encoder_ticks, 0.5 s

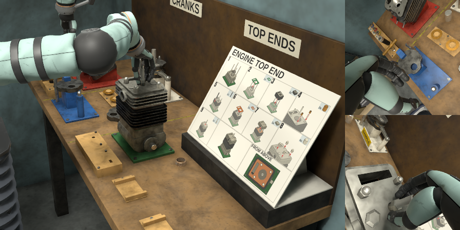R joints 96 51 -80 95 90 -68 64, 580 -72 1010, -1 -2 -100, 90 43 -2, 25, tips 13 20 104, 20 57 105, 5 58 105. L joints 119 73 -104 112 -107 104 -67, 455 230 1047, -1 -42 -91, 0 -91 42, 32, tips 13 -16 105, 20 -61 105, 5 -62 105. Torso joints 240. Base. Camera 96 -1165 1477, 42 79 -44, 89 -46 2
3140,2633,1142,3128,3075,1278,2782,25,13,20,104,20,57,105,5,58,105,3404,2882,865,3319,836,3228,1288,32,13,-16,105,20,-61,105,5,-62,105,240,0,0,2048

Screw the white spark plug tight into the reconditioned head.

3033,2524,1348,2804,3600,1076,1755,14,13,24,105,20,50,106,5,52,105,3404,2882,865,3319,836,3228,1288,33,12,-16,105,20,-61,106,5,-62,105,240,0,0,2048
